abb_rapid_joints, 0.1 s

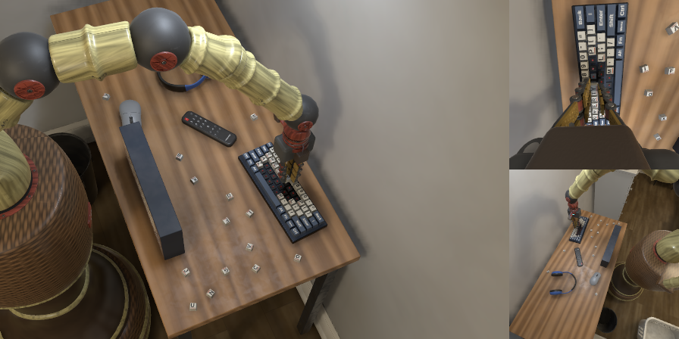R joints -6 46 29 65 0 40 74, 717 79 68, 0 0 -100, -93 -37 0, 15. Torso joints 283. Base. Camera 456 -691 1401, 11 51 -85, 99 -13 5
MoveAbsJ [-6.4,45.8,28.7,65.3,0.4,40.0,74.2], vmax, fine, tool0;
g_MoveTo 14.9;
Set_torso [283.4];
Set_base [0.0,0.0,0.0];

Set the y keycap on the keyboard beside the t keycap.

MoveAbsJ [-6.7,46.0,28.9,65.3,-0.4,39.4,75.2], vmax, fine, tool0;
g_MoveTo 14.0;
Set_base [0.2,0.2,0.0];
